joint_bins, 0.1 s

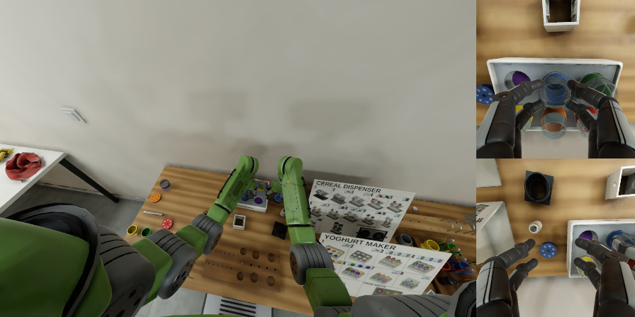R joints -10 -5 43 67 130 134 52, 498 -125 143, 0 0 -100, 4 100 0, 61, tips 18 -39 147, 18 39 146, -18 39 146, -18 -38 147. L joints -20 19 6 74 137 124 64, 521 39 91, 0 0 -100, 5 100 0, 36, tips 19 25 147, 18 -27 147, -18 -25 146, -18 24 147. Torso joints 818. Base. Camera 110 12 880, 63 10 -77, 16 -99 0

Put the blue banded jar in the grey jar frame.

128 128 128 128 128 128 128 125 128 128 128 128 128 128 128 128 128 128 128 128 128 128 128 128 128 128 128 94 128 130 128 128 126 128 128 126 128 128 130 128 128 128 128 128
